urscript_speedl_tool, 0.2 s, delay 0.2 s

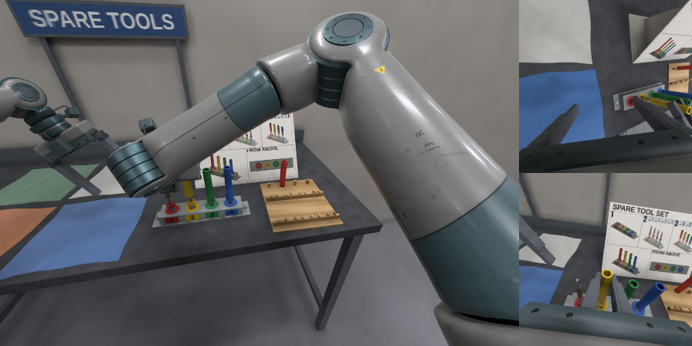R -213 288 468, -14 53 83, 99 0 16, 21. L -426 320 472, 42 91 8, 88 -42 19, 128. Base. Head -11 32. Camera 450, 0 53 85, 100 0 0

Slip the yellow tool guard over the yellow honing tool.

speedl(in_tool([-0.022, 0.004, 0.019, 0.00, 0.00, 0.00]), a=5) # right
rq_move(233) # right
speedl(in_tool([0.000, 0.000, 0.000, 0.00, 0.00, 0.00]), a=5) # left
rq_move(0) # left
set_base([0.000, 0.000, 0.00])
set_head([0.00, 0.00])
